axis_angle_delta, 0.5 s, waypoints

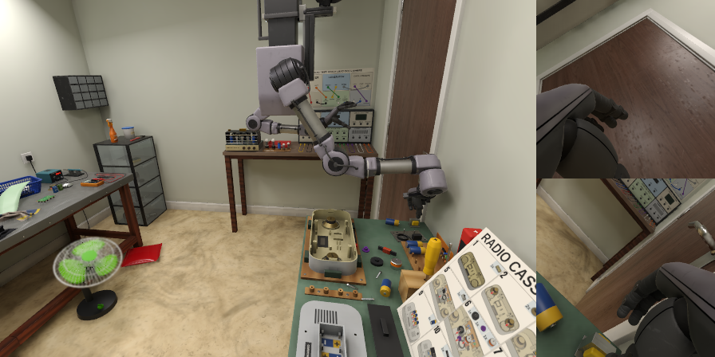R 540 -168 68, 16 17 -97, -7 98 16, 40, tips 15 19 124, 23 74 126, 5 75 125, -11 40 66, -27 38 60. L 311 270 381, 98 -14 -16, -17 -4 -98, 96, tips 15 12 123, 26 -105 124, 5 -106 125, -16 -106 122, -40 -102 103. Base. Camera 169 -1213 590, -20 91 -35, 98 19 -4

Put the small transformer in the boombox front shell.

right position: 0.1 -0.2 -4.4; rotation: -0.13 -0.88 0.46 0.1; gripper: 4.1; thumb: 0.1 0.0 0.0; index: 0.0 0.0 0.0; middle: 0.0 0.0 0.0; ring: 0.0 0.0 0.1; little: 0.0 0.0 0.1
left position: 0.0 0.0 0.0; index: 0.0 0.0 0.0; middle: 0.0 0.0 0.0
